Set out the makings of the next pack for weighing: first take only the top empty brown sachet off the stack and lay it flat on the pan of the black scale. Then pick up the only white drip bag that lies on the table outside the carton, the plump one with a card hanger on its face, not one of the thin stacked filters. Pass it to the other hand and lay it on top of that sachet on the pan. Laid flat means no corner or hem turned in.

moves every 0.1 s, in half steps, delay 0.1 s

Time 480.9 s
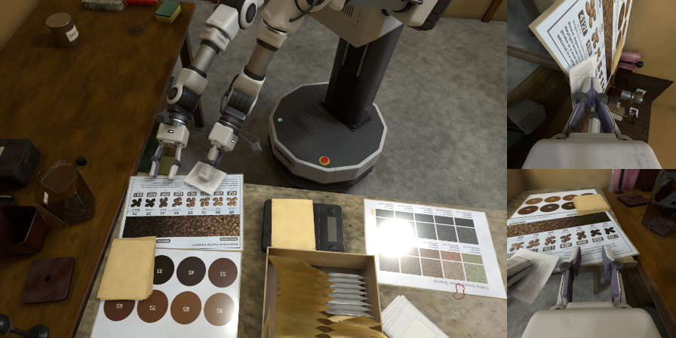C558 R445693366482529406402500519036e493648479 L473693365457544421479410461000e534604432

hold
hold
hold
hold
hold
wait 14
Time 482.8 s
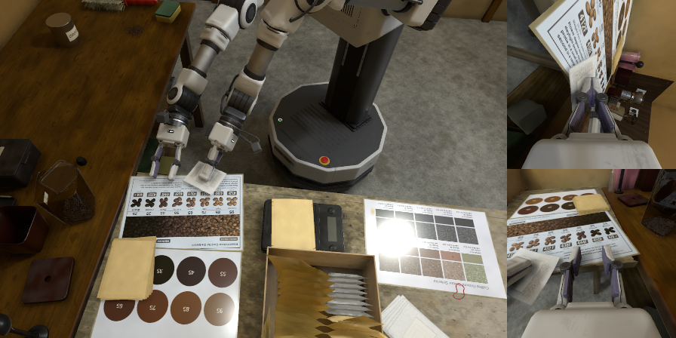C558 R445693366482529406402500519036e493648479 L473693365457544422479410461000e534604432

hold
hold
hold
hold
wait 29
R508494515
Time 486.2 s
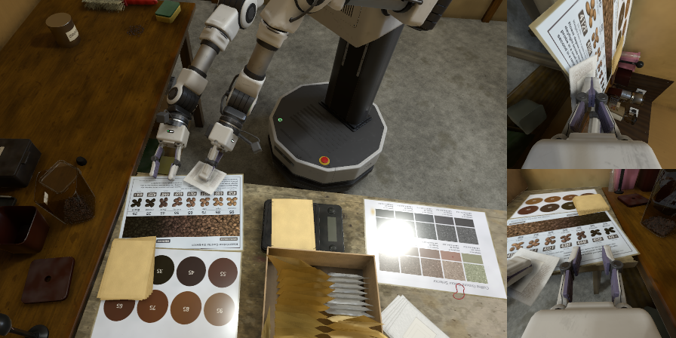C558 R445693366482529406402500519036e493648479 L473693365457544422479410461000e534604432

R510480525504500498494
R517472533503500487500
R521476537501500474496
R524488537500498466500
R524496534500498463500
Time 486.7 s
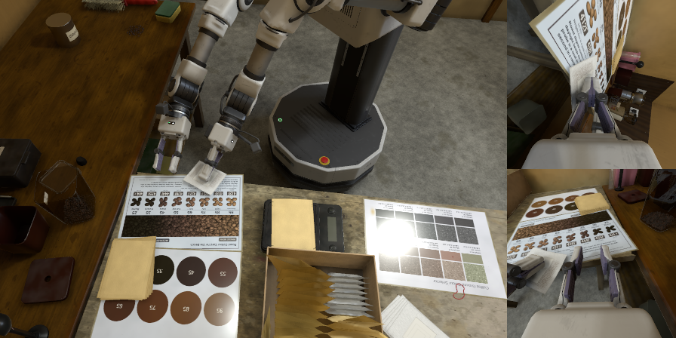C558 R447690371484532406402508519031e493631479 L473693365457545422479410461000e534604432

R522496532501498462500
R524496531501498462500 L502500501
R524496531500498460500
R523498528499500462500
R523500525500500463500
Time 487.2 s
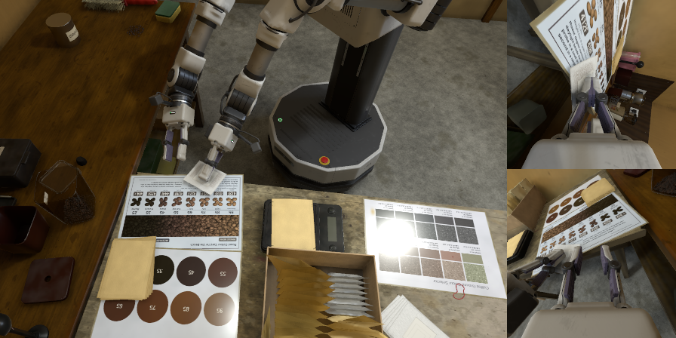C558 R452689379496535406410540519032e492622480 L473693365457545422479410461000e534604432

R523500522500498463500
R520500520500498460500
R517502517500498460500
R518504513500498463500
R519506511500500463500
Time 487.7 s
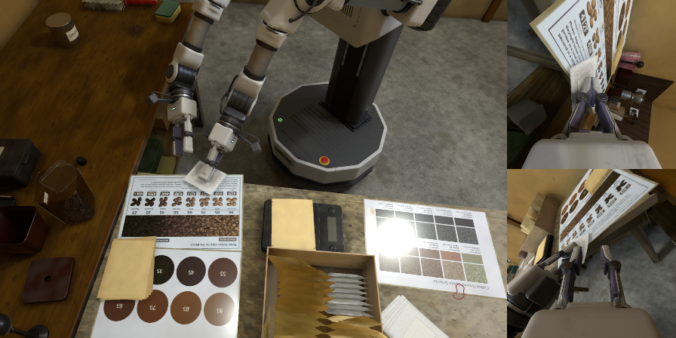C558 R457690384508534407429568519032e490620482 L473693365457545422479410461000e534604432

R519506509500500463500
R518506507500500463500
R516506506499498462500
R515506505497498463500
R517508504499500465500
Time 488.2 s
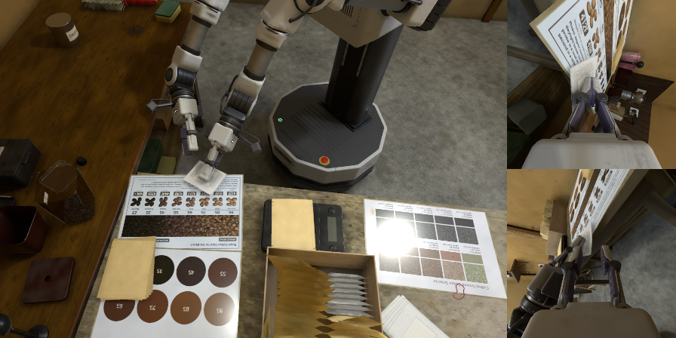C558 R461692386520530407455588519032e488623483 L473693365457545422479410461000e534604432

R517508504500500463500
R517508504500500463500
R516506500498500466500
R518504489498500475500
R518504476500498482500 L502496501
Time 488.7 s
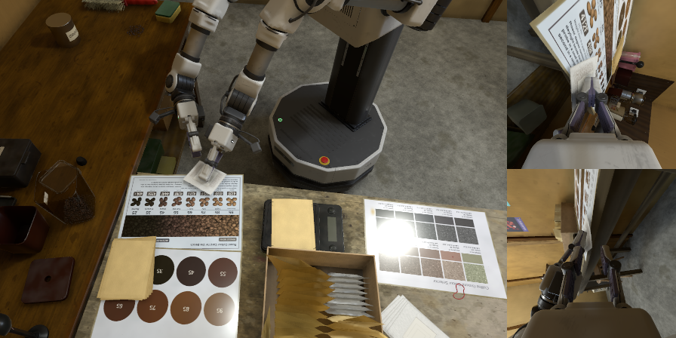C558 R465694386528522407486597518032e486629483 L473693365457544422479410461000e534604432

R516500469 L502486501
R514500472500500497500 L502476501501500498500
R509498484 L503466503510498495500
R504496495 L504460501518494492500
L506454502525490487500
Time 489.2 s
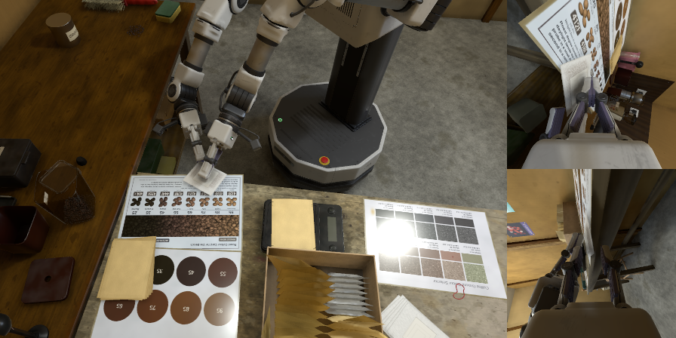C558 R468695379531520407494598519032e488636481 L473689365458547423478412458000e535600433

R502498501 L508452507530490484500
R504498495 L505456510534492485500
R506498490 L506466511533494486500
R507498485 L508472512533494486500
R507498485 L508476515534494485500
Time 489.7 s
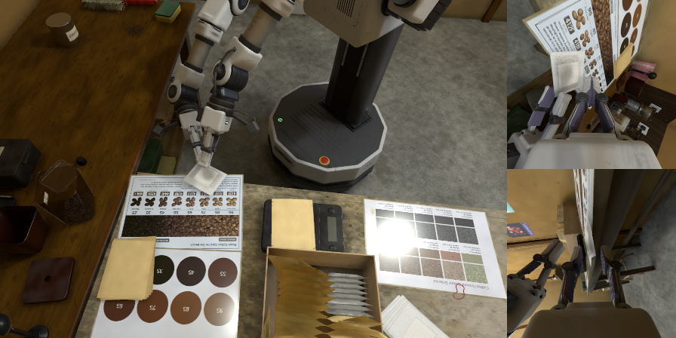C558 R469695378531520407494598519032e489638481 L474679366471570435472429436000e541589435

R507498485 L507478517538494483500
R509498487 L508480515538496483540
R508496491 L508486515538500483540
R504496498 L507490514538504483540
L506494511538508483540
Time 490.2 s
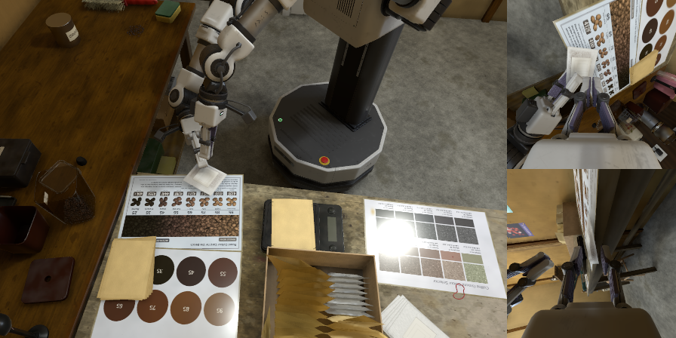C558 R470695373531520407494598519032e490642480 L476673370484590459467456416011e544587429

L506496508536510483540
R502498504 L506500508534512485540
L505500507533512483534
L505500507527508487500
L506500505519506490500
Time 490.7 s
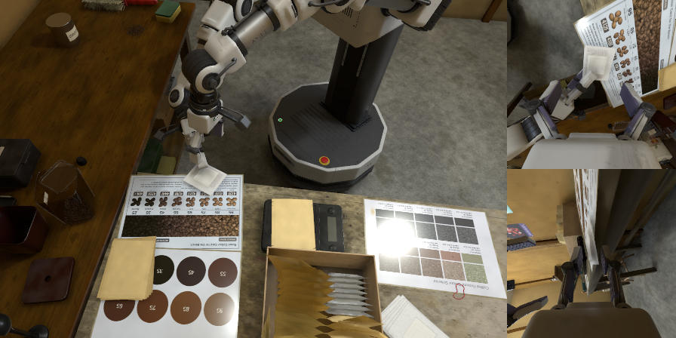C558 R470695373530520407494598519032e490642480 L476672371495599490455489411096e543597418

L506498505510504495500
hold
hold
hold
hold
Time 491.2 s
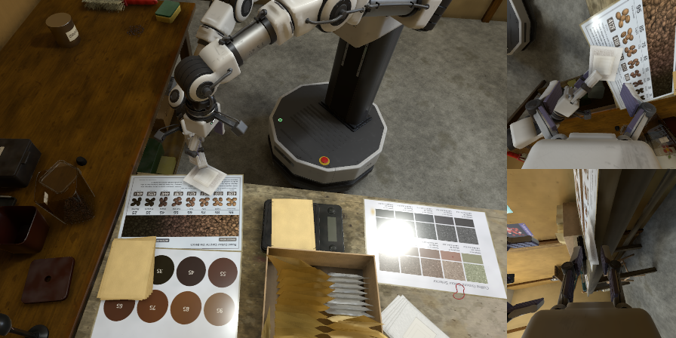C558 R470695373531520407494598519032e490642480 L476672372499600499452499412096e543603415

hold
R502498504
R500498500 L506498505
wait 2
R503498505498500499484
R502498507494500498500
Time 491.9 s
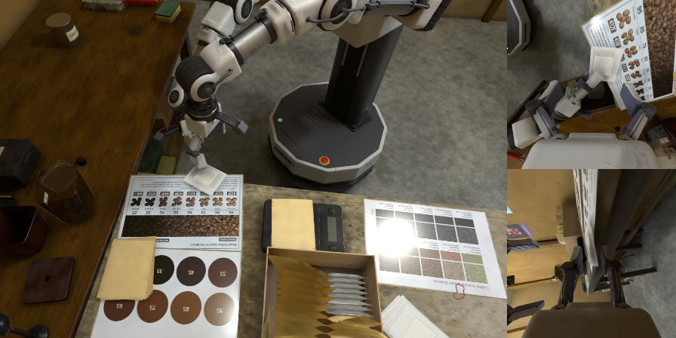C558 R470696373531520407494598519032e490644480 L477672372499600499452499412096e543603415

R501498508490500496469
R501498508485500495500
R503500508485500495500
hold
hold
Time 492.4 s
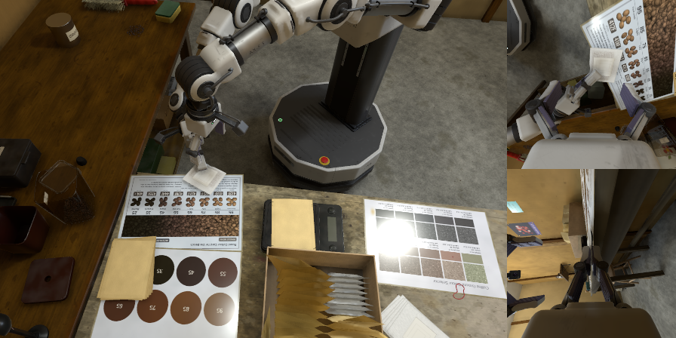C558 R469696373531510406497599510001e490649481 L477672372499600499452499412096e543603415

R502490504497500500500
R502488504
hold
R503494505
hold
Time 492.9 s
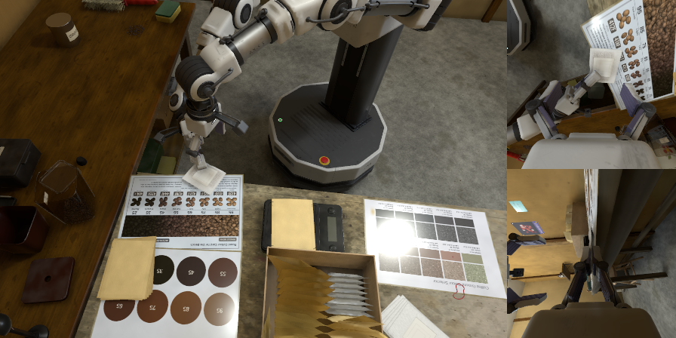C558 R469695373531509405497600508001e490649482 L477672372499600499452499412096e543603415

hold
hold
hold
hold
R503488505496500499500
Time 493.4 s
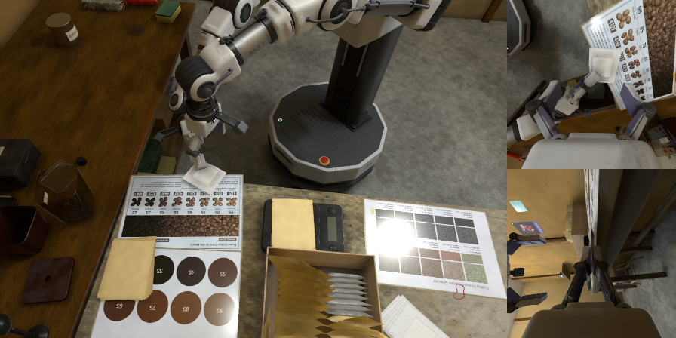C558 R469695374531509405497600508001e490648481 L477672372499600499452499412096e543603415

R503480508490500496500
R505472515487500497500
R507468522487500497500
R511464528490500496500
R512466532
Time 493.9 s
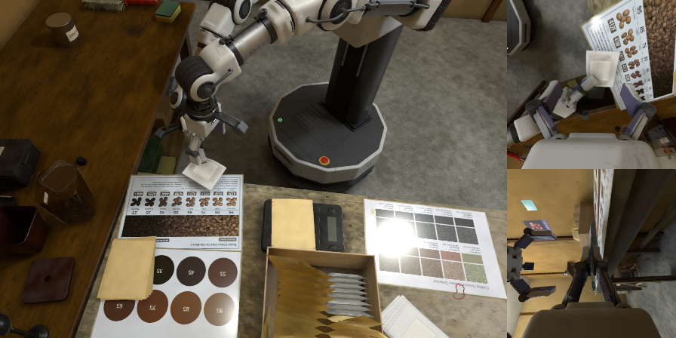C558 R470690376531501405500600501001e489643481 L477672372499600499452499412096e543603415

R512470529
R509476523
R505486515
hold
hold
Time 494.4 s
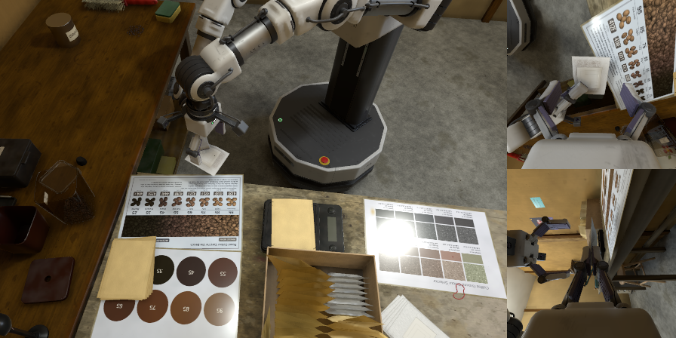C558 R472684382531498405501600499001e489631481 L477672372499600499452499412096e543603415

hold
R503498503
hold
hold
hold
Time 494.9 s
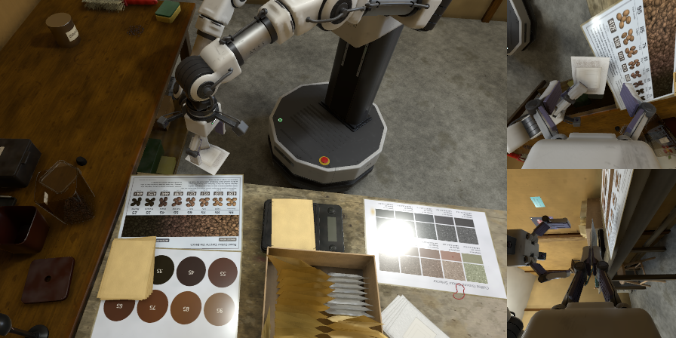C558 R472684382531498405501600499001e489631481 L477672372499600499452499412096e543603415

L499516507500502500500
L499534510
L499546510500502500500
L499546507500502500500
L500542506
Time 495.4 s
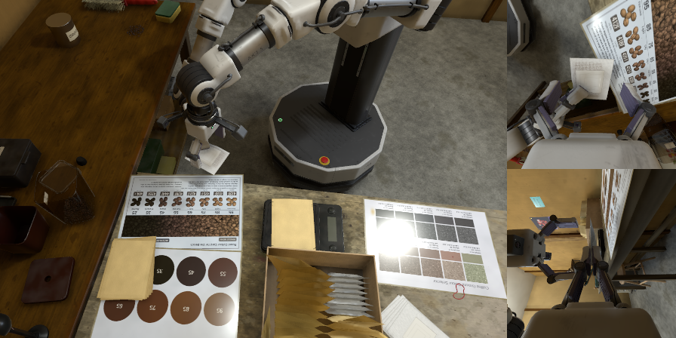C558 R472684382531498405501600499001e489631481 L476678373499600499451499413096e542605415

L502532504
L505518504
L503504503
hold
L503498503500500500468
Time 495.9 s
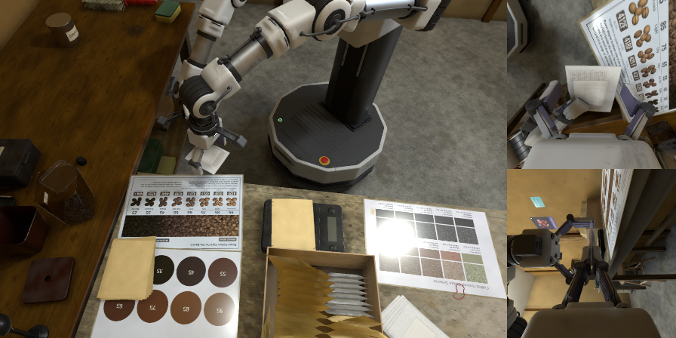C558 R472684382531498405501600498001e489631481 L476686373499600500451499413096e541608415

L503498503
hold
hold
hold
hold
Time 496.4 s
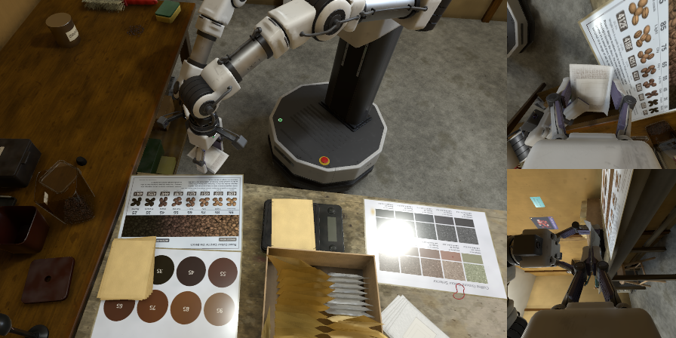C558 R472684382531498405501600499001e489631481 L476686373499600500451499413064e541609415

hold
hold
hold
hold
hold
hold
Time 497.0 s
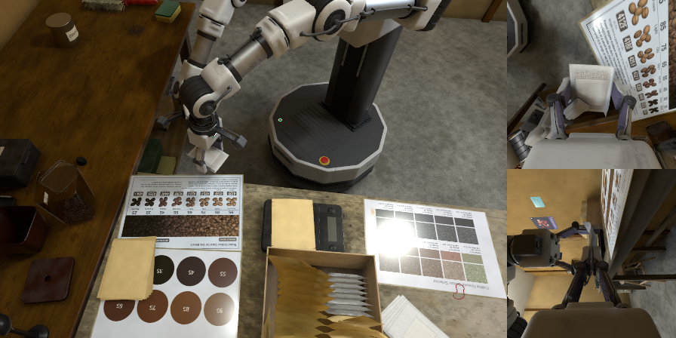C558 R472684382531498405501600499001e489631481 L476686373499600500451499413064e541609415

hold
hold
hold
hold
hold
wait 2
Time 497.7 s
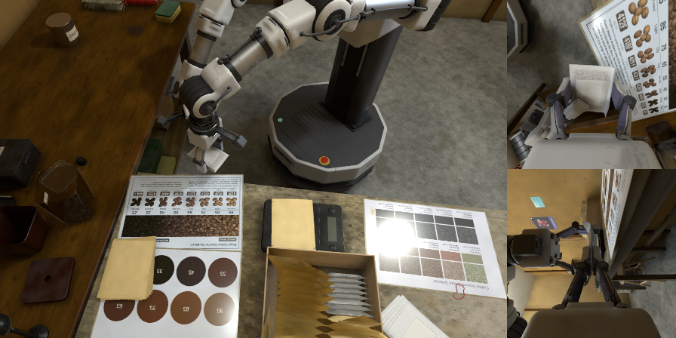C558 R472684382531498405501600498001e489631481 L476686373499600500451499413064e541609415

hold
hold
R500498503500500500516
hold
hold
hold
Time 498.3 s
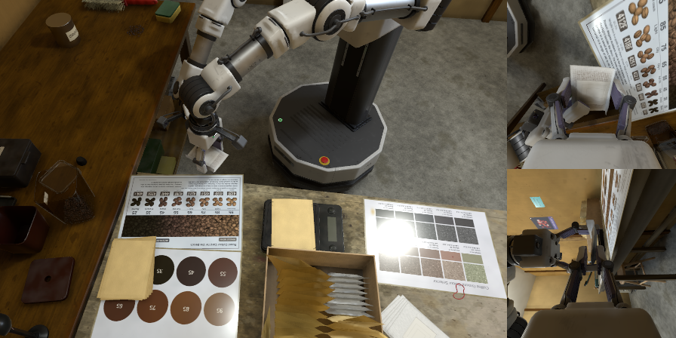C558 R472684382531498405501600499022e489631481 L476686373499600500451499413064e541609415

R503496503
hold
hold
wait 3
R502498501
hold
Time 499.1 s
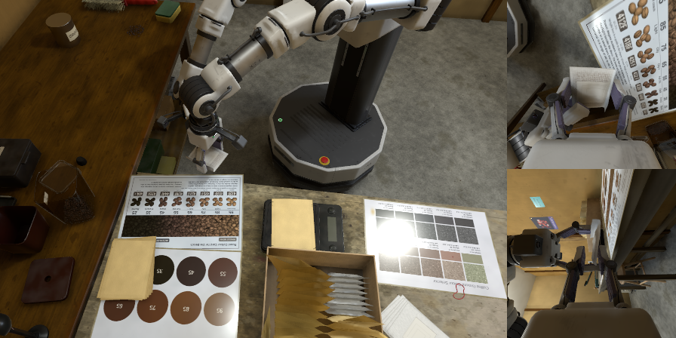C558 R472684382531498405501600499022e489631481 L476686373499600500451499413064e541609415

hold
hold
L502498504500500500495
hold
hold
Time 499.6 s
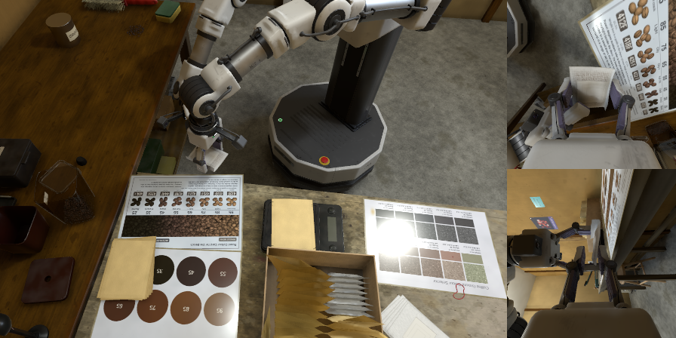C558 R472684382531498405501600499022e489631481 L476686373499600500451499413059e541609415

hold
R502498501500500500510
hold
R500500503500500500513
R502502504
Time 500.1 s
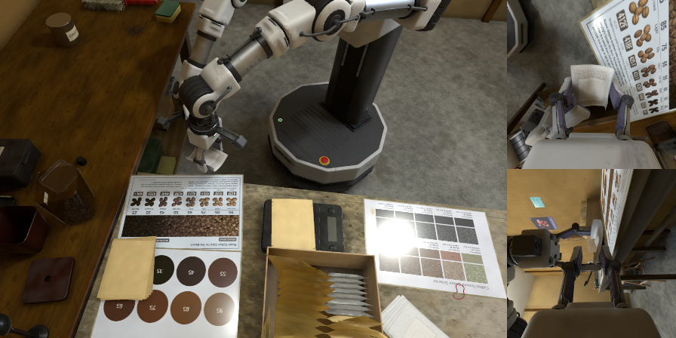C558 R472684382531499405501600499035e489631481 L476686373499600500451499413059e541609415

hold
hold
R502498501
hold
hold
R497496519
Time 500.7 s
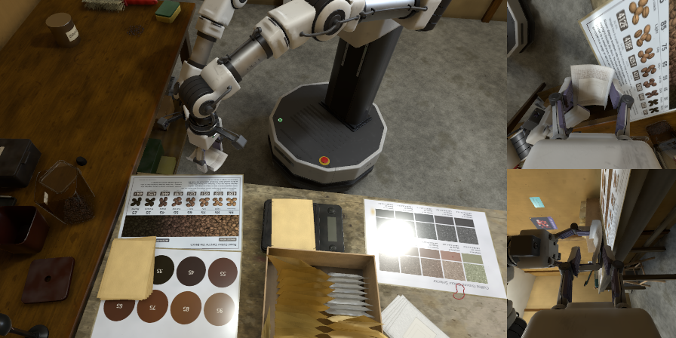C558 R472685382531499405501600499038e489632481 L476686374499600500451500413059e541609415

R493496536
R488498548
R486496556499500502540
R482488561499500502540
R479480558500498500540 L504496498
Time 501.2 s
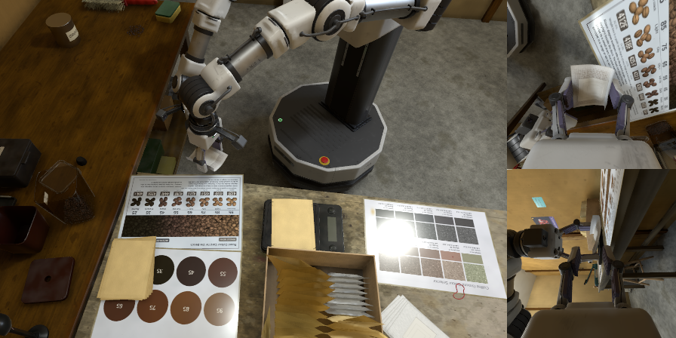C558 R469685390530498405500600499038e486626483 L476686374499600500451500413059e541609415

R481480547500498500540 L513492485500496500500
R487484534500498500523 L524488466500492500500
R493490518 L533484449500488500500
L540482442499486502500
L545482439500484500500
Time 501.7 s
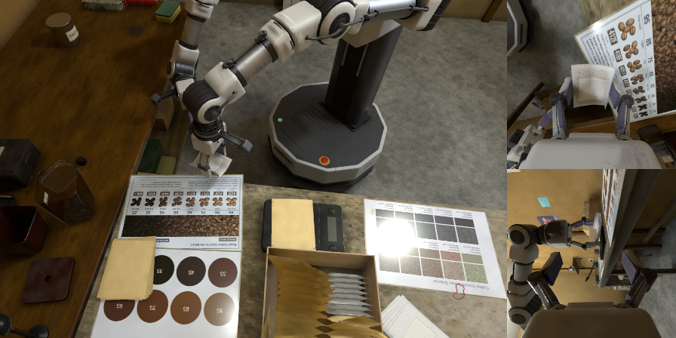C558 R465681400531499405501600499096e482619487 L480684367500600500455500411059e543609411

R503498503 L549482440500484500500
L555488442500482500500
L561490447498482499500
L569494451498482499500
L573496455498484499500
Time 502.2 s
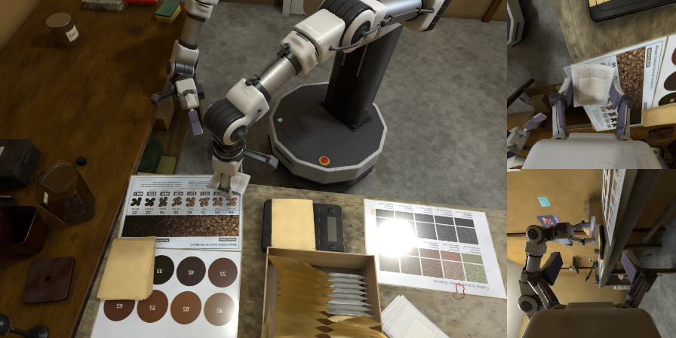C558 R465681400531499405501600499096e482619487 L493681351499600500469500405059e552606402

L573498458500484500500
L576500458500484500500
L575500459498484499500
L575500459498484499500
L577500460498484499500
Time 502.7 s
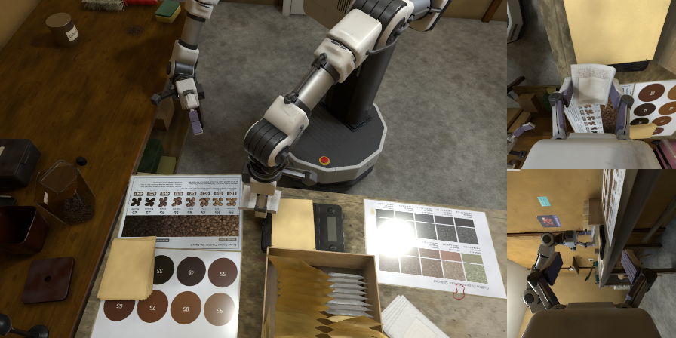C558 R465681400531499405500600499096e482620487 L512681339499600500484500401059e564599394

L572500462498484499500
L562498469498486499500
L544498477498490499500
L523498488
L508498499
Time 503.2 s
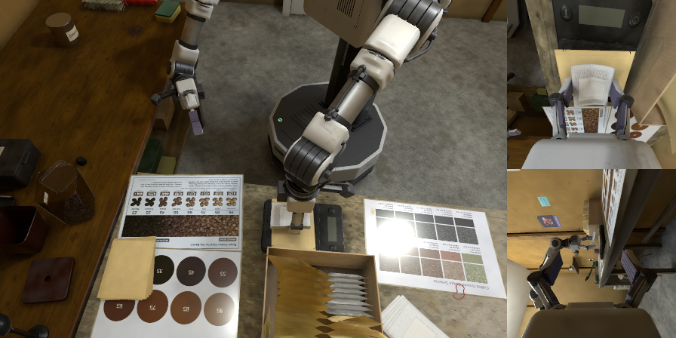C558 R465681400531499405500600499096e482620487 L529681329499600499496499400059e575596387

hold
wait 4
L500496503
hold
hold
L500498503
